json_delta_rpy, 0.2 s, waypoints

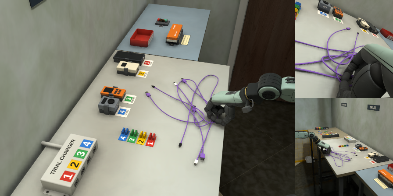R 482 -311 849, 14 0 -99, 51 -86 7, 0, tips 22 48 130, 25 63 131, 8 52 89, -13 48 80. Base. Camera 952 418 1620, -20 -76 -62, -97 26 1

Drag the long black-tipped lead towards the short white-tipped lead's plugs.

{"arm": {"position": {"x": -0.6, "y": 2.2, "z": -0.1}, "rotation": {"roll": 0.2, "pitch": 0.3, "yaw": 0.2}, "thumb": {"thumb_x": 0.8, "thumb_y": 8.8, "thumb_z": -5.0}, "index": {"index_x": 1.7, "index_y": -9.2, "index_z": -5.0}, "middle": {"middle_x": 0.0, "middle_y": 0.0, "middle_z": -4.0}, "ring": {"ring_x": 0.0, "ring_y": 0.0, "ring_z": -4.0}}, "base": {"forward": 0.1, "left": 0.0, "turn_left": 0.0}}
